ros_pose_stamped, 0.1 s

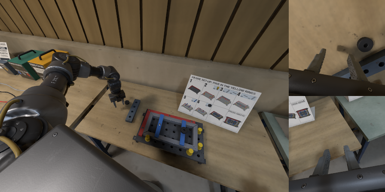R 365 -501 184, 79 0 -61, 0 -100 0, 34. L 506 489 62, 0 0 -100, 84 -54 0, 52. Base. Camera 120 40 727, 61 35 -72, 50 -87 0
right_pose: {position: {x: 0.3646, y: -0.5005, z: 0.1836}, orientation: {x: 0.898, y: -0.002, z: 0.439, w: 0.000}}
right_gripper: {position: 0.0335}
left_pose: {position: {x: 0.5055, y: 0.4886, z: 0.0623}, orientation: {x: -0.876, y: -0.482, z: 0.000, w: 0.001}}
left_gripper: {position: 0.0523}
base: {forward: 0.0000, left: 0.0000, turn_left: 0.000}

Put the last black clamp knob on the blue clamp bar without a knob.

right_pose: {position: {x: 0.3647, y: -0.5006, z: 0.1836}, orientation: {x: 0.898, y: -0.002, z: 0.439, w: 0.000}}
left_pose: {position: {x: 0.5056, y: 0.4885, z: 0.0624}, orientation: {x: -0.877, y: -0.481, z: 0.000, w: 0.001}}
base: {forward: -0.0001, left: 0.0000, turn_left: 0.000}
